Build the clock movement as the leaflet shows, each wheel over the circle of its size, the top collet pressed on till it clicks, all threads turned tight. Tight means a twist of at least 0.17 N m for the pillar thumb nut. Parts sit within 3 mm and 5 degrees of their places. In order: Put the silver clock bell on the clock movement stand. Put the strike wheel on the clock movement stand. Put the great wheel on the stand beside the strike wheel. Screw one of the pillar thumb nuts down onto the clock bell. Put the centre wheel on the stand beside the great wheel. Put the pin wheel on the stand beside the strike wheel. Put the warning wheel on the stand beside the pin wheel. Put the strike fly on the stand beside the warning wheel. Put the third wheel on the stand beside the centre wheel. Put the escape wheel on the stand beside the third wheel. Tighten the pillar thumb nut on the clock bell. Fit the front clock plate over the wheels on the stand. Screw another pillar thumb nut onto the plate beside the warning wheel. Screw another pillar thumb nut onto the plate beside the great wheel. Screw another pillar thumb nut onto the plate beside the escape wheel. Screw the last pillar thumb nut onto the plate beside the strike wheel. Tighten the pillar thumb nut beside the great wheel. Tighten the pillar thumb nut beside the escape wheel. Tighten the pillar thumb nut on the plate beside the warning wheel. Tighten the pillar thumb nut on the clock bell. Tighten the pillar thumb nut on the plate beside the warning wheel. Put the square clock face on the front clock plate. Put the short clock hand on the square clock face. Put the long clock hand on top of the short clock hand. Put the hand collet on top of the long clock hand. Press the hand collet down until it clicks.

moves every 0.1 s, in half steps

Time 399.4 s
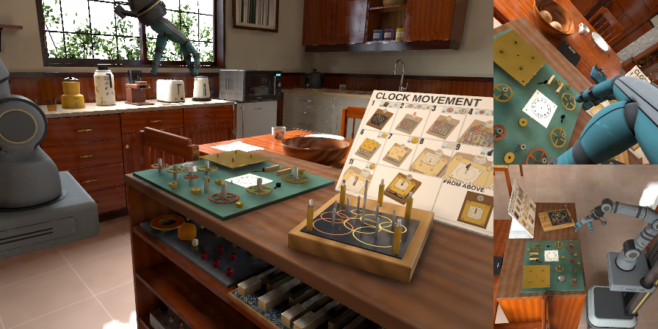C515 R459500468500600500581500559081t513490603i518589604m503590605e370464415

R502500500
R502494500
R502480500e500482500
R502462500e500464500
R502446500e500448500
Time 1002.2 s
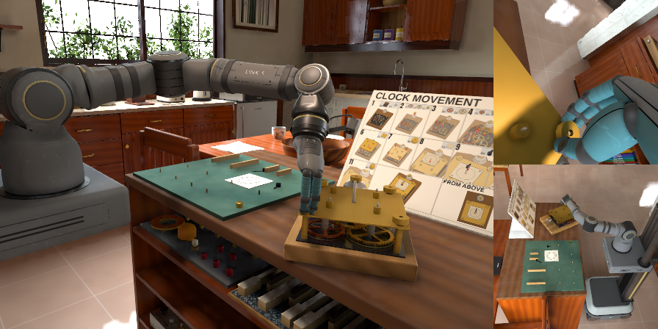C515 R527554393495600505482504402015t513523604i520550605m506552606e460502449

R500500502500500500500
hold
hold
Rt502528489i498488495
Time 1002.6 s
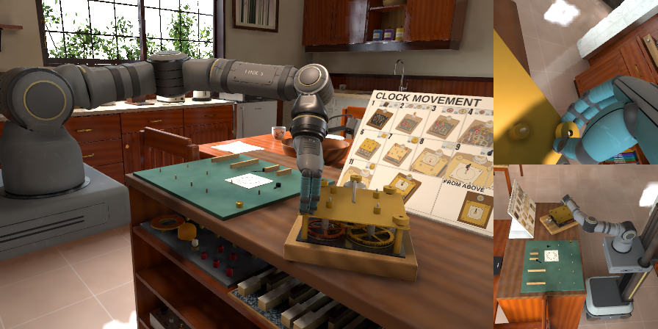C515 R527554393495600505481504402015t513523604i520549605m506551606e460502449

R500500500500500500500
hold
hold
hold
R500500500500500500500t502529488
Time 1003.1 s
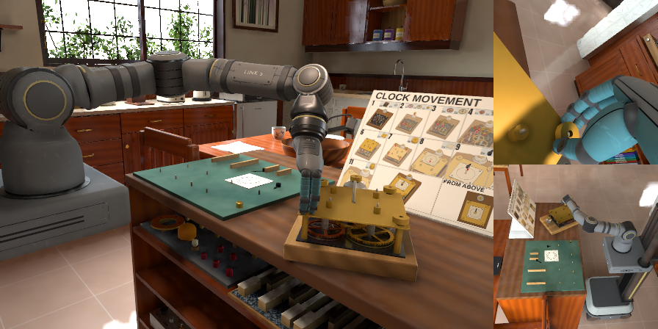C515 R527554393496600505481504402015t513522604i520548604m506550606e459502450

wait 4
Rt501517495i499494498m499487494
Rt500502500i500499500m500499500
Rt500499500i500501500m500501500
Rt500499500i500502500m500502500
Rt500499500i500502500m500502500
Rt500498500i500503500m500502500
Rt500494499i500509500m500511499
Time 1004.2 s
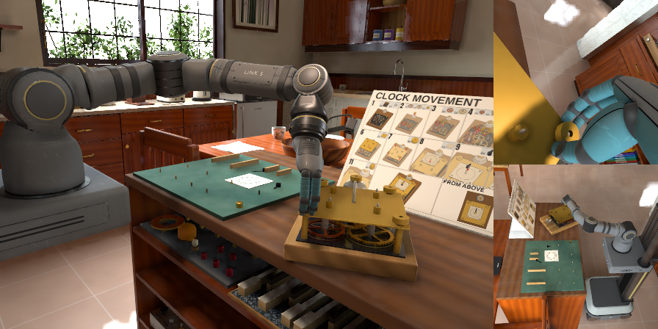C515 R527554393496600505481504402021t513519605i521551605m506553606e459502450

Rt500496500m500509499
Rt500499500i500507500
Rt500502500m500501499
Ri499502501
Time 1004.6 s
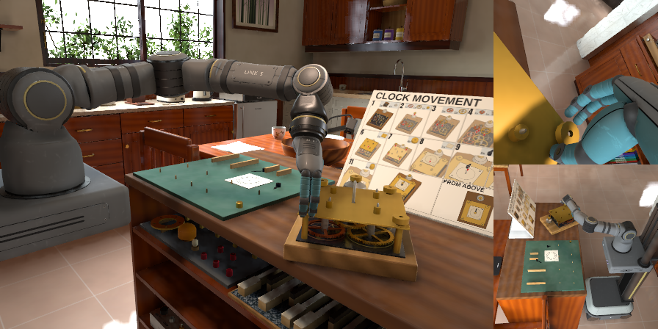C515 R527554393496600505481504402032t513517604i520561605m506561605e459502450

Rm500499500
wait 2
R501490506502494502500
R505480511501484504500
R505476511501460504500
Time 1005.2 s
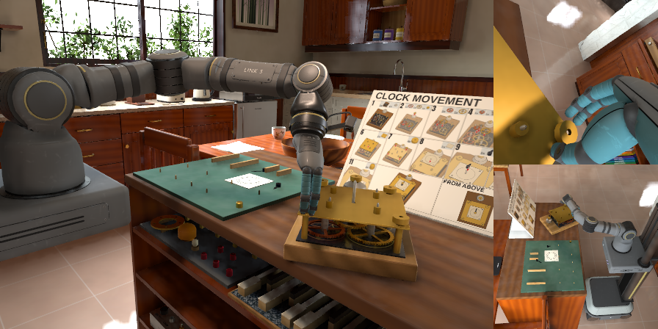C515 R527553394495600505485504401032t513517604i520561606m506561605e459501450

R505478507499434504500
R506486503500402502500
R506492503500380500500e444424527
R506496503500366500500
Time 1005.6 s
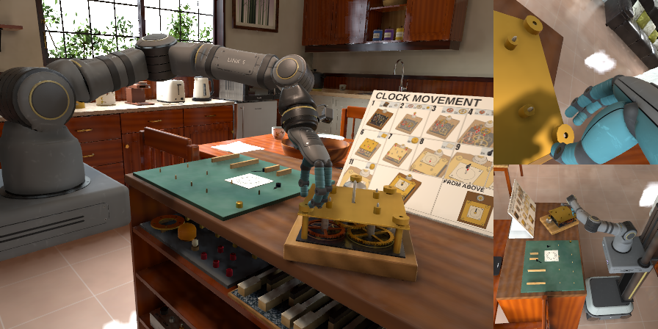C515 R528550395492600503536505407032t513517604i520561606m506561605e453494454

R504500503498360500500
R502502502498358500500
R500504502500356500500
R501500504504356503500
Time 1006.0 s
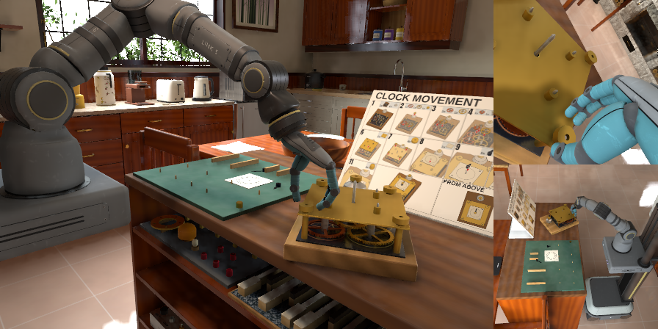C515 R528552395490599497591508459032t513517604i520561606m506561605e447471443

R505490505507356505500e499412314
R507482505508354503500e512460352
R505484505506354501500
R501490506504354499500
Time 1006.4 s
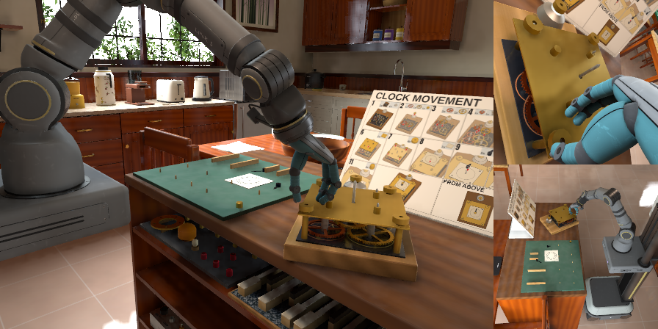C515 R528551396491599492593511535032t513517604i520561606m506561605e448460417

R499496504502354498500
R496498501502354498500
R494500499502358500500
R492506499502372500500
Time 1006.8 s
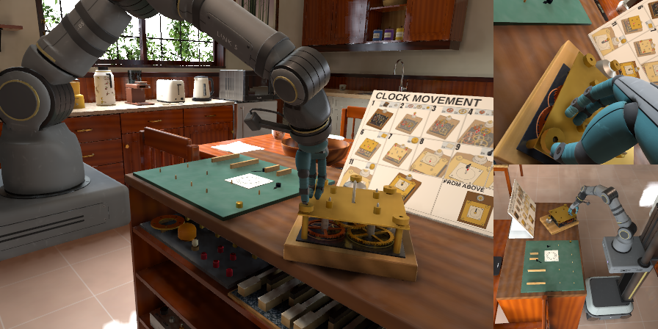C515 R528550396499599489549510586032t513517604i520561606m506561605e456466408

R492510499502390500500
R494520499502422500500
R496524499502452500500
R498520500
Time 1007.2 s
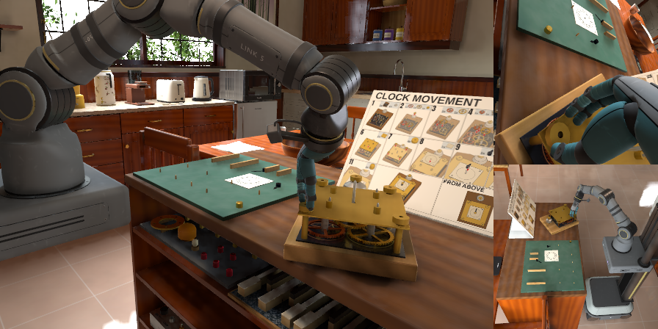C515 R527553396504599491500509600032t512516604i520561606m506561605e462474403

R498512500500490502500
Rt501502500
hold
Rt501503500
Ri501500499
R500504500502502500500t501500500i501494500m500495500
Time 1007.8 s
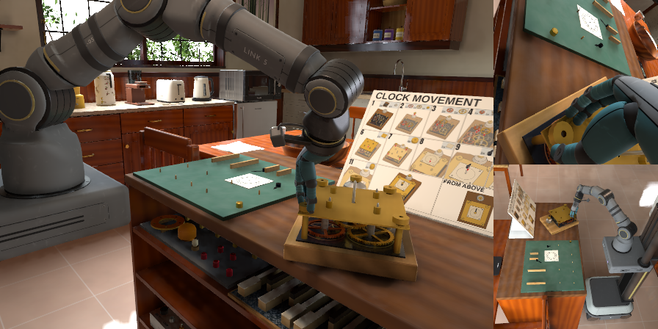C515 R527554396504600491497509600032t512516604i519561605m506561605e463476403

R499504496508502501500i501495500
R499504494512502502500m500495500
R499506490514502502500i500494500m500495500
R499504490512502502500i500494500m500495500
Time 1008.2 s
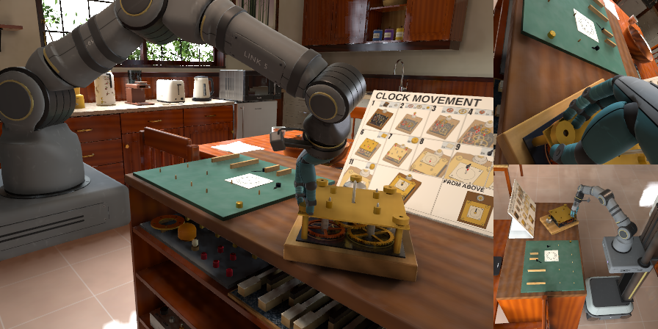C515 R527554395503600496497504600028t513515604i520556606m506555605e464477401

Rm500495500
R501504496504500501500i499494500m500495500
Ri499493500m500495500
Ri499499499m500494500
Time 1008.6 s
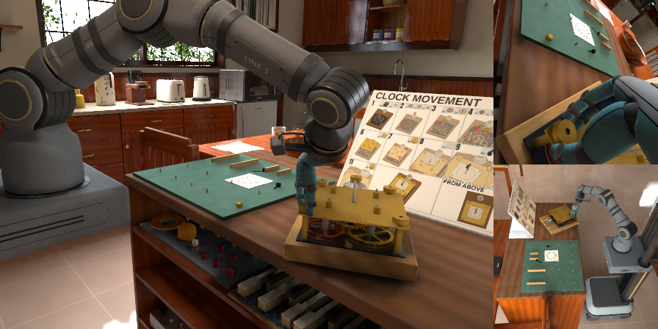C515 R527554395503600500497500600022t513516604i520551606m506550606e464478399

Rt500506499i499496498m499498498
Rt501516497i499492496m499494496
Rt502527492i498486495m499489493
Rt503532488i497483493m499486492
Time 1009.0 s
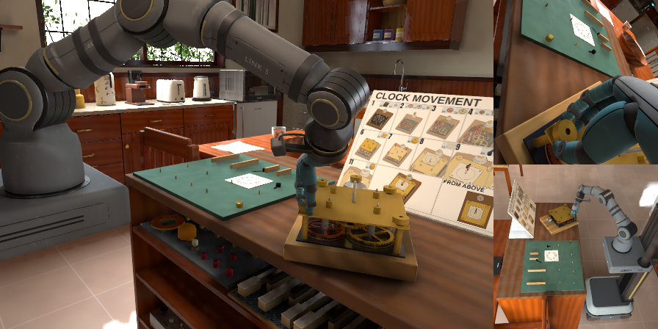C515 R527554395503600500496500600017t513520604i521550605m505548605e464478399

Rt504530488m499486492
Rt504531488i496481492m498484492
R498502498500508500500
R500502498498514500500
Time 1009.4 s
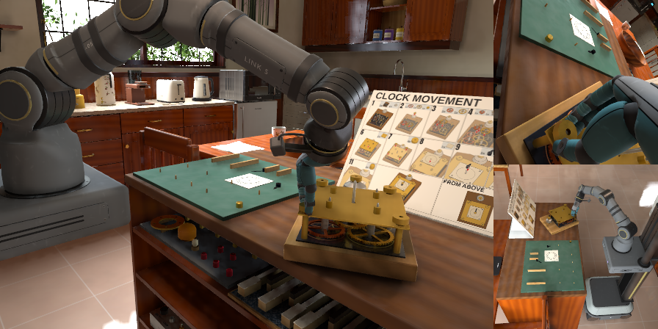C515 R527554395503600501498500600015t514520604i514550605m504546604e464478399

R503504496498522500500t504531487i501480491m500486492
R501502496498528502500e490484513
R500504498500532502500t500531487i501479491m501489494
R498504498500532502500
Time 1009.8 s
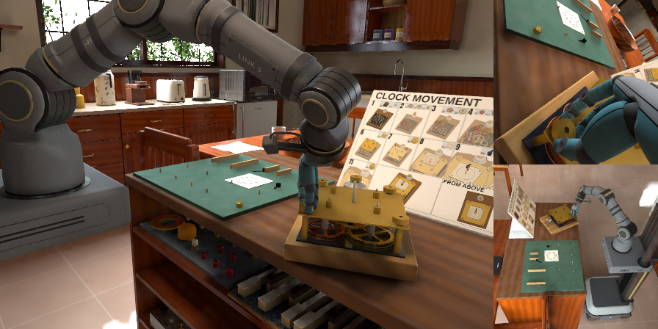C515 R527554395502600500512500599012t513521604i522549606m503543603e463476400

R496504499500532500500t502531487i495481492m502493496
R496504499498532500500
R494504499498532500500
R496504499498532502500
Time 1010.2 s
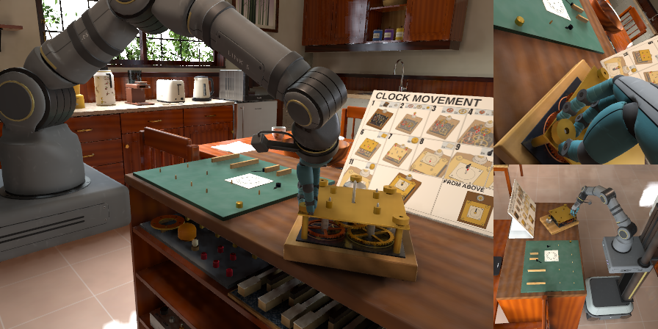C515 R527554395503600500528500596010t507523603i525547605m505545604e460473402

R496504499500532502500t510529488i491483491m500489494
R496502499500530502500
R496502499500528500500t513529488i491482491
R494502497498524502500
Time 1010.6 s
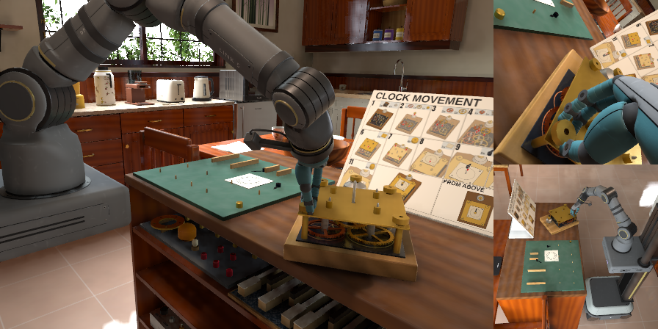C515 R528554395503600500542499591011t506523603i523547605m507546604e458470403

R494502497498518502500
Rt514530487i493480490
hold
hold
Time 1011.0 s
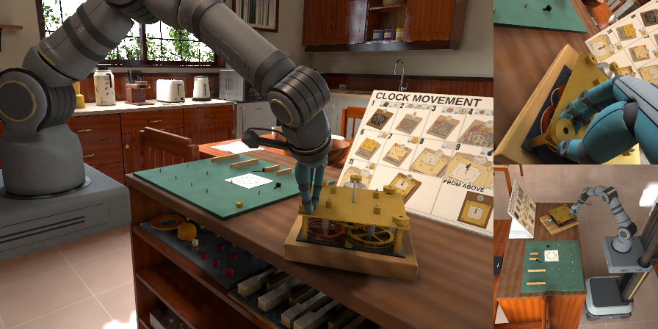C515 R528554394502600499547500588012t509522604i522548606m507545604e457469403

R492504501
Rt513531486
R498498502500500500500
hold
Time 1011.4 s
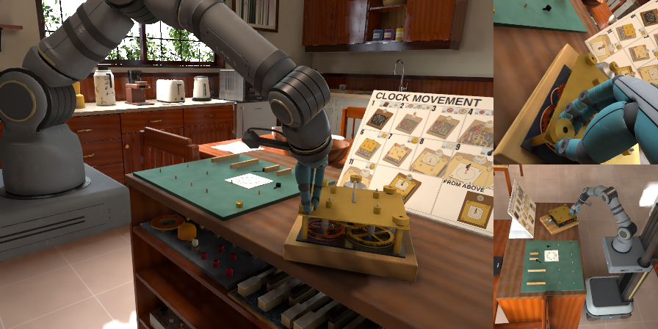C515 R528554394502600499547500588012t511522604i523549606m507545604e457469403

Rt513531486i493478489m498490495
hold
hold
hold
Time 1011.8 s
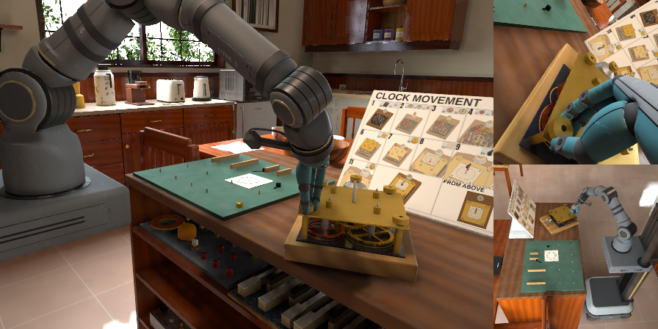C515 R529554394502600499546500589013t516521604i522550606m507543604e458469403

Rt507532486m497493496
Rt504520493i496486494m498495497
Rt500504499i499497499m500500499
Rt499499500i501500500m502502500
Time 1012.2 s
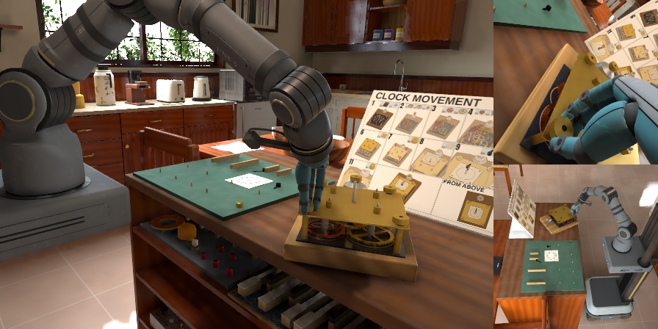C515 R528554394502600499547500588014t516520604i521551606m506543604e458469403

Rt499498500i501501500m501503500
Rt500498500i500502500m501503500
Rt501498500i500503500m501503500
Rt500495500i499509499m502512500
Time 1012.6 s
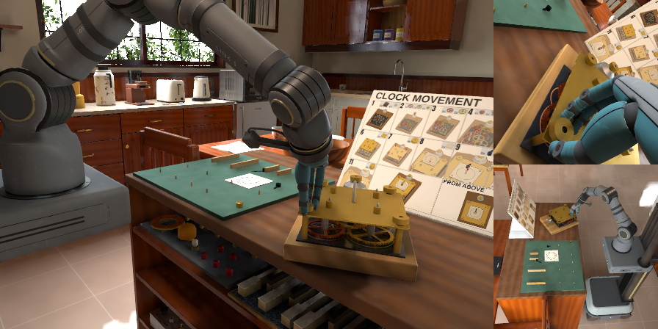C515 R528554394502600499547500588021t515517604i522553606m507547604e458469403

Rt499492500i499514498m501520500
Rt498494500i498510499m500521500
Rt498499500i499504500m498511501
Rt498504500m497501501
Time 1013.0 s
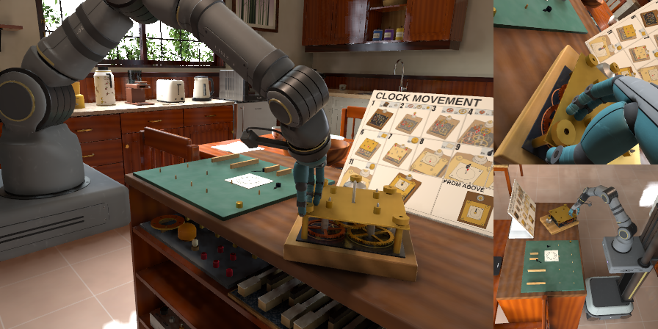C515 R528554394502600499547500588041t514512604i520564605m507567605e457469403

hold
Rm499497500
Rt500502500m500498500
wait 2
R496488497500502502500
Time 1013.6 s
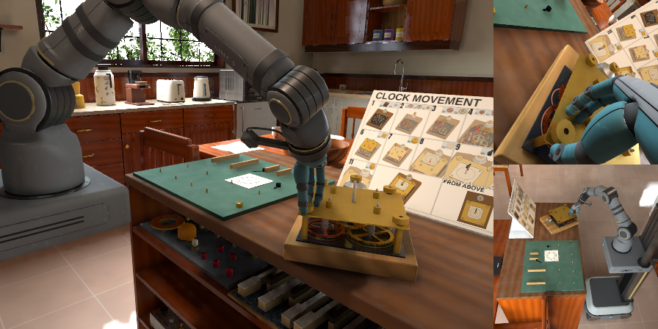C515 R528554394502600499547500588035t513516604i520563605m505563605e457469403

R491474495500504502500
R489460492501504504500
R491456493501504504500
R495466493
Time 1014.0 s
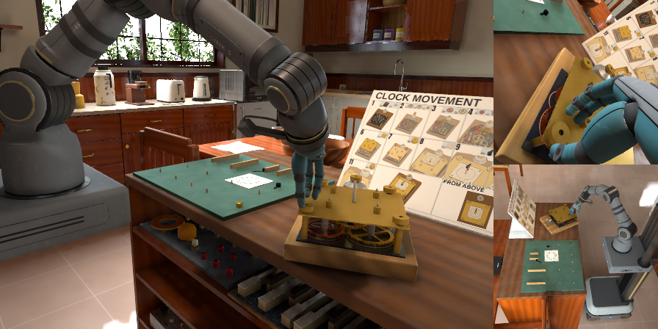C515 R526549393501600499549500587035t513516604i520563605m506563605e455467403

hold
hold
hold
hold
hold
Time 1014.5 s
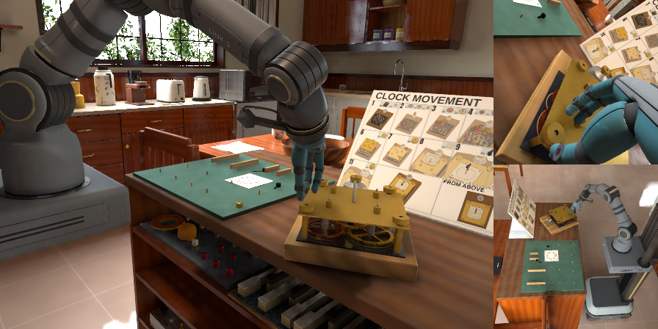C515 R526547393500600500549501587035t513516604i520563605m506563605e455466403

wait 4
Rt500498500i500502500m500502500
Rt500492500i500507500m500508500
Rt500487500i500513500m500513500
Rt500483500i500517500m500517500
Rt500482499i500518499m500518500
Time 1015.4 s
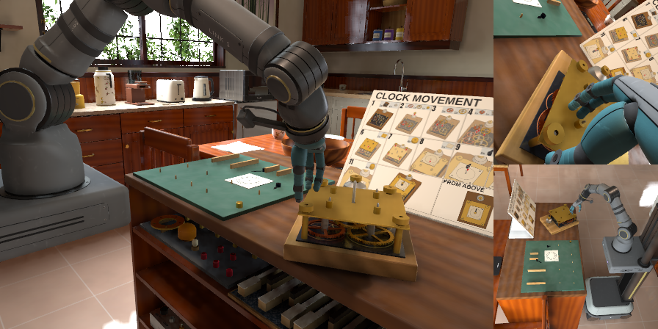C515 R526547393500600500549501587057t513505605i520575606m506574605e455466403

Rt500485499m500515500
Rt500490499i499507499
Ri500504499
hold
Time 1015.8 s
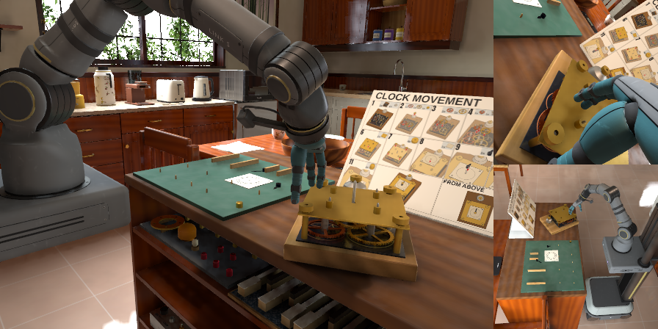C515 R526547393500600500549501587081t513490603i520589604m506589605e455466403

Ri500501500
R502498502500492500500t500509501i500491501m500495500
R505494507500476500500t500515501i500485501m500489500
R507494509500450500500t500515501m500488500
R507496509500422500500t500512500i500489500m500488500
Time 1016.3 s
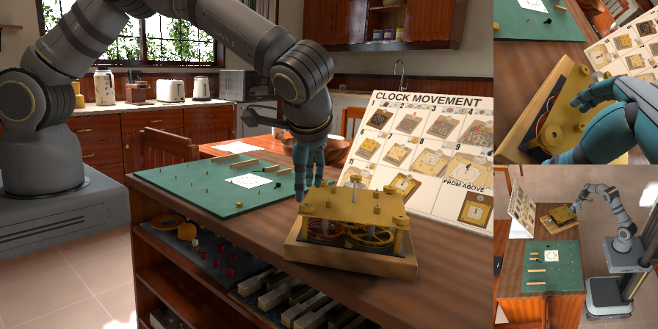C515 R526546393500600500540501592063t513502605i520576605m506580605e456468403

R505498507500412500500t500512500i500488500m500488500
R503504505502418500500t500512500i500488500m500488500
R500506502502440500500t500506500i500495500m500488500
Rt500504500i500496500m500495500
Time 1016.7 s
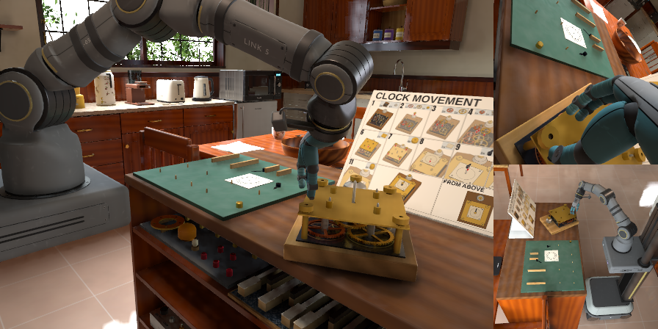C515 R527546394500600500501500600040t513513605i520564605m506568605e463477399

Rt500499500i500499500m500499500
R500500500500496500500t500508499i499494499m500497499
Rt500501500i500499500m500498500
Rt500507499i500496500m500496499
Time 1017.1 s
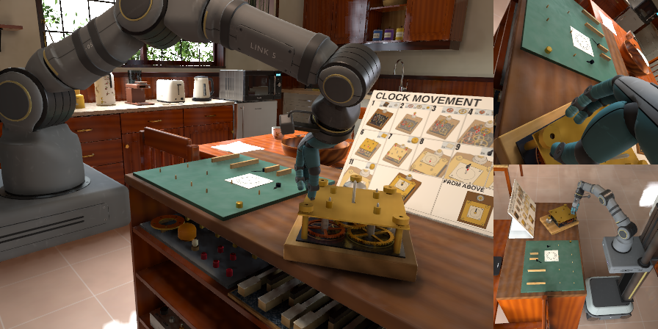C515 R527547394500600500490500600031t513518604i520560605m506562605e464479399

Rt500499500i500501500m500499500
Ri500501500
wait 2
R500510502
R498522502
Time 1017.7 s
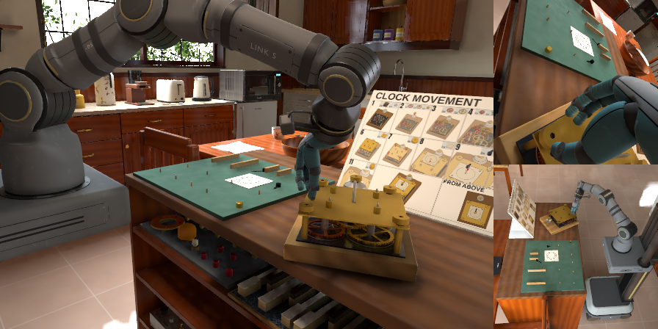C515 R527547394500600500490500600031t513518604i520561605m506561605e464479399

R498530502
R500532502
R500530500
R500528500
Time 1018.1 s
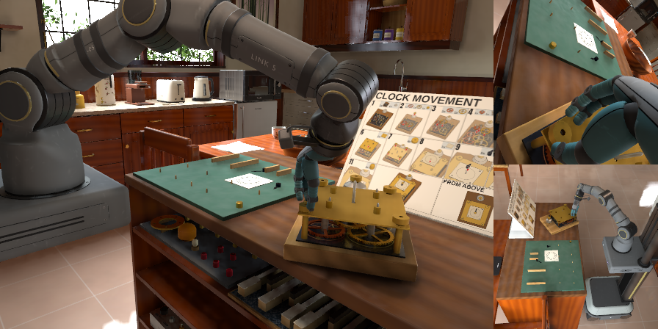C515 R527552394500600500490500600031t513518604i520561605m506561605e465480399

hold
R500510502
hold
hold
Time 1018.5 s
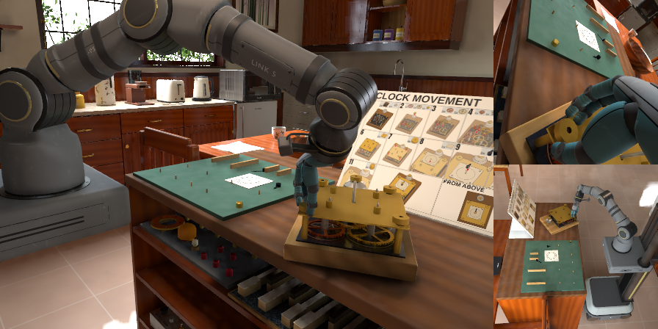C515 R527554394500600500490500600031t513518604i520561605m506561605e465481398

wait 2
R502498500500506500500
R502498500500514500500
R502498500500526500500
R500500500498532500500
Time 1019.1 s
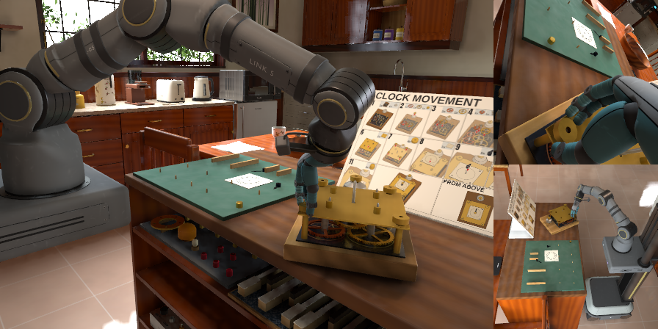C515 R527554394500600500496500600031t513518604i520561605m506561605e465480399

R500500500500532500500
R500500500500528500500
R500500500500520500500
hold
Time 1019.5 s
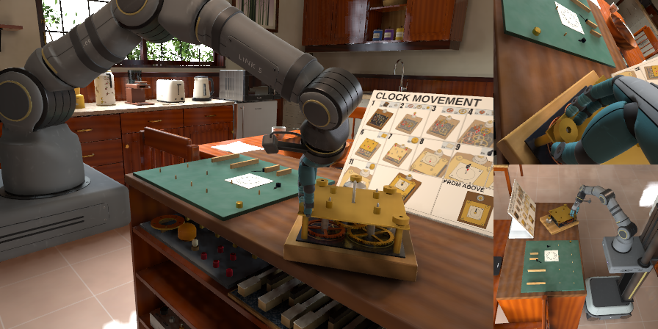C515 R527554394500600500512500599031t513518604i520561605m506561605e463476399

hold
hold
hold
R500498502t500504500i500495500m500496500
hold
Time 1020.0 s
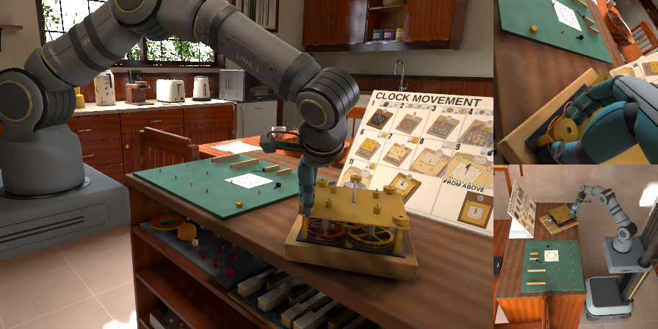C515 R527554394500600500514500599028t513519604i520560605m506560605e462476399

Rt500504500m500496500
Rt500499500i500495500m500496500
Ri500495500m500496500
Rm500496500
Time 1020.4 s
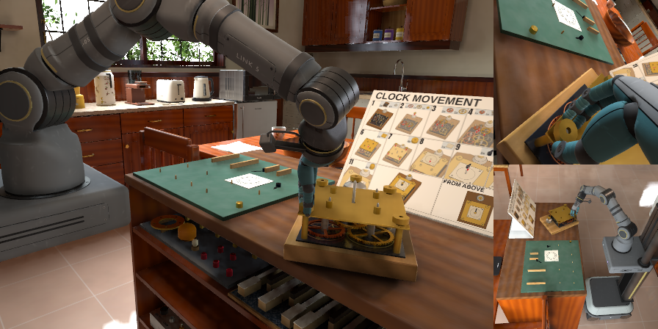C515 R527554394500600500514500599023t513519604i520554605m506555605e462476400

Ri500495500m500496500
Ri500495500m500496500
Ri500499500m500495500
Rm500495500
Rt500501500i500499499m500499500
Rt501514497i499492497m499495497
Rt501512497i499493498m499497497
Rt501506499i499501500m500503499
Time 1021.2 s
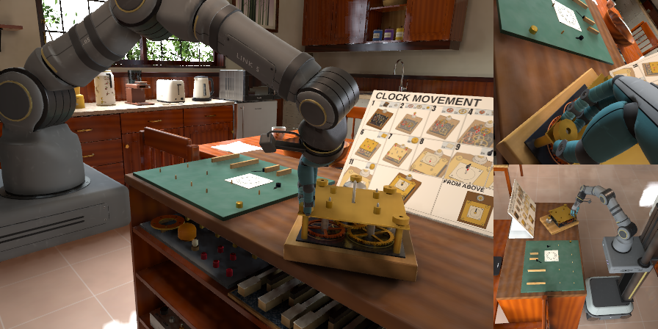C515 R527554394500600500514500599018t512521604i521551605m505550605e462476400

Rt501498500i500509500m500510500
Rt500495501i500511500m500512501
Ri500511500m500510501
Ri500506500
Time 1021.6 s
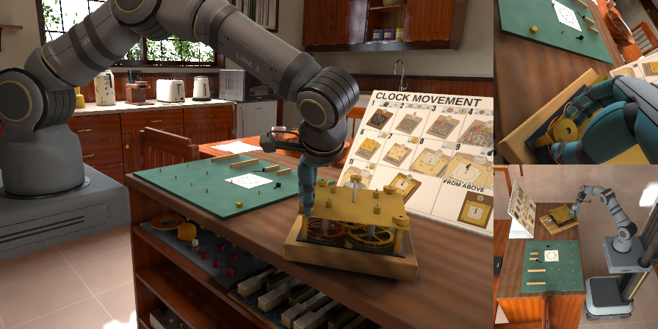C515 R527554394500600500514500599033t512517605i520562605m505562605e462476400

Ri500502500m500502500
hold
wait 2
R500482500e499496508
R500466500
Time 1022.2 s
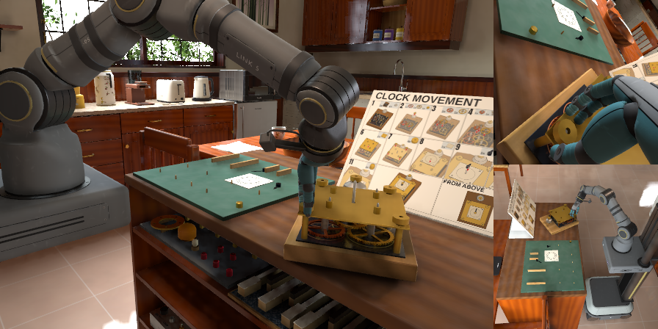C515 R527553394500600500514500599035t512515605i520563605m505563605e462475400

R500450502
R500448502
R500462502
hold
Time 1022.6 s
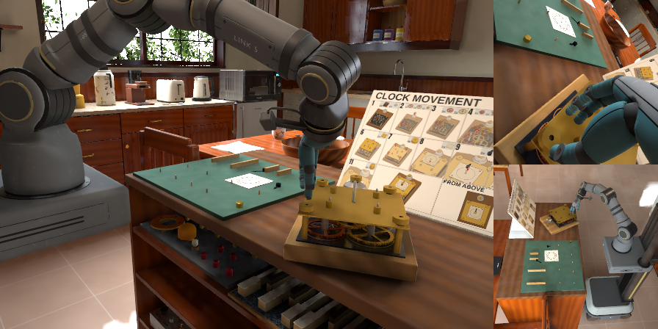C515 R527546394500600500514500599035t512515605i520563605m505563605e460473401

R500492500
hold
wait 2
Rt501495500i500505500m500505500
Rt501489500i500511500m500511500
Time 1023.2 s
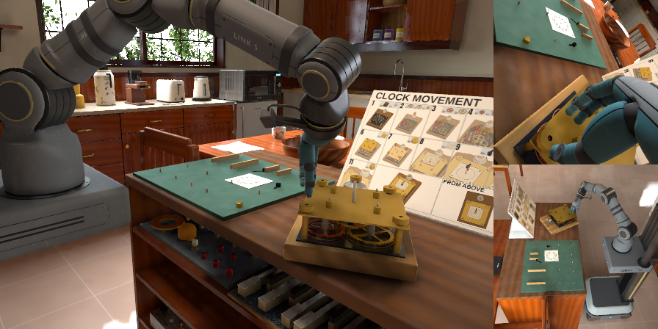C515 R527545394500600500514500599036t512515605i520564605m505564605e460473401

Rt500484500i500516500m500516500
Rt500482500i500518500m500518500
Rt500483498i499515499m500517500
hold
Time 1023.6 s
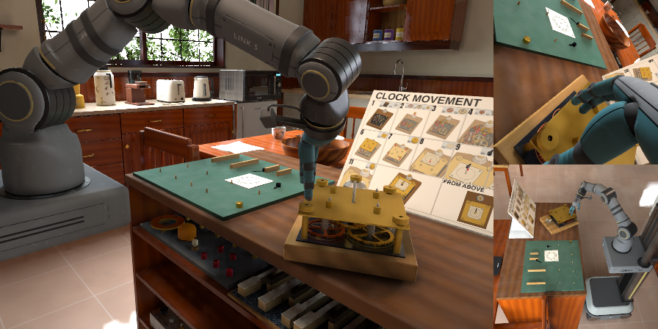C515 R527545394500600500514500599076t513496605i520584605m505584606e460473401

Ri500505499
hold
hold
R502500500500486500500t500507501i500495501m500498500
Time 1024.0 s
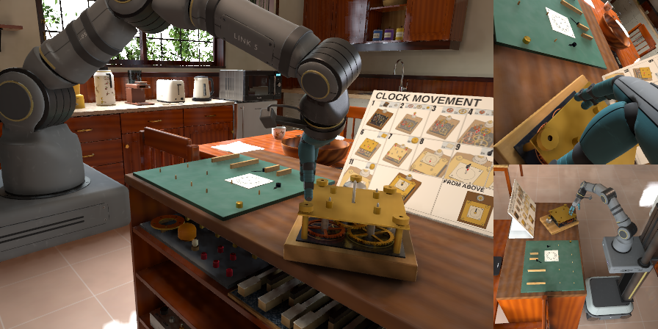C515 R527545394500600500514500599081t513490603i520589604m505589605e460473401

R502500500500472500500t500513501i500489501m500492500
R502504500500462500500t500516501i500488501m500489500
R500508502500460500500t500513500i500489500m500489500
R500508502500470500500t500512500i500489500m500489500
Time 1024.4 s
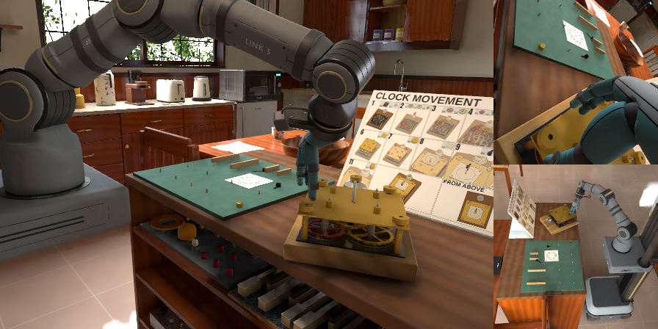C515 R527546394500600500495500600058t513506604i520575606m505578605e463476400

R500506502500482500500t500512500i500489500m500488500
R500502500t500508500i500489500m500488500
Rt500506500i500496500m500489500
Ri500495500m500495500
